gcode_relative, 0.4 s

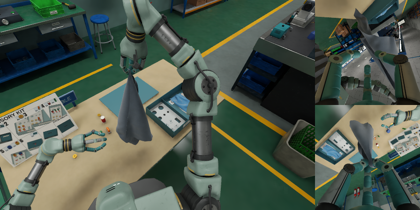R 519 -120 661, 18 12 -98, 62 75 20, 0, tips 0 -5 148, 8 5 149, -6 4 149. L 481 69 270, 1 -97 -23, 100 1 0, 41, tips 0 28 147, 24 -14 146, -25 -14 146. Base. Camera 14 -30 1062, 59 -25 -77, -33 -94 5

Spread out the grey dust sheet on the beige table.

T1 G91 G1 X0.0 Y0.0 Z0.0 A0.0 B0.0 C0.0 S8.8
T2 G91 G1 X0.0 Y0.0 Z0.0 A0.0 B0.0 C0.0 S40.9
